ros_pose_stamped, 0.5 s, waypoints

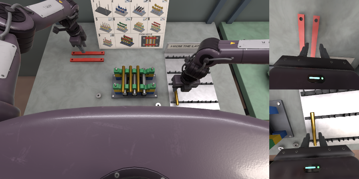R 360 -231 59, 0 0 -100, 1 -100 0, 30. L 638 312 50, 0 0 -100, 100 1 0, 38. Base. Head 0 68. Camera 114 -1 670, 37 0 -93, 0 -100 0
right_pose: {position: {x: 0.3599, y: -0.2313, z: 0.0594}, orientation: {x: 1.000, y: 0.005, z: 0.001, w: 0.000}}
right_gripper: {position: 0.0302}
left_pose: {position: {x: 0.6378, y: 0.3124, z: 0.0503}, orientation: {x: -0.705, y: -0.709, z: 0.001, w: 0.000}}
left_gripper: {position: 0.0376}
base: {forward: 0.0000, left: 0.0000, turn_left: 0.000}
head: {pan: -0.001, tilt: 1.185}

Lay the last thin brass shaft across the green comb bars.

right_pose: {position: {x: 0.3594, y: -0.2302, z: 0.0169}, orientation: {x: 1.000, y: 0.005, z: 0.001, w: 0.001}}
left_pose: {position: {x: 0.6379, y: 0.3128, z: 0.0501}, orientation: {x: -0.705, y: -0.709, z: 0.001, w: 0.000}}
base: {forward: 0.0002, left: 0.0000, turn_left: 0.000}
